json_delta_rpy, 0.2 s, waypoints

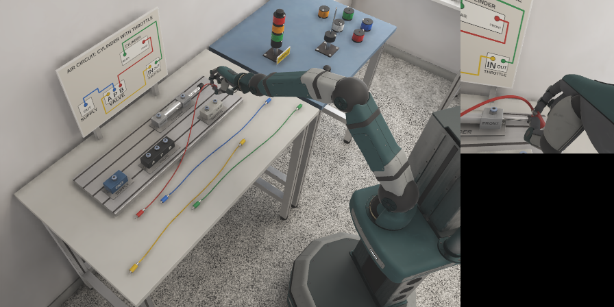R 458 -640 973, 52 -28 -80, 5 -93 36, 2, tips 18 34 106, 19 57 107, 6 45 62. Base. Camera 748 518 2095, -18 -59 -79, -96 29 0

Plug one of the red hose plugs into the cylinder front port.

{"arm": {"position": {"x": 60.8, "y": -23.9, "z": 11.2}, "rotation": {"roll": 7.7, "pitch": -22.7, "yaw": -8.1}, "grip": 0.00, "thumb": {"thumb_x": 1.2, "thumb_y": 9.8, "thumb_z": -5.9}, "index": {"index_x": 1.1, "index_y": -9.8, "index_z": -5.1}, "middle": {"middle_x": 0.0, "middle_y": -0.2, "middle_z": 0.6}}, "base": {"forward": 0.2, "left": 0.0, "turn_left": 0.0}}
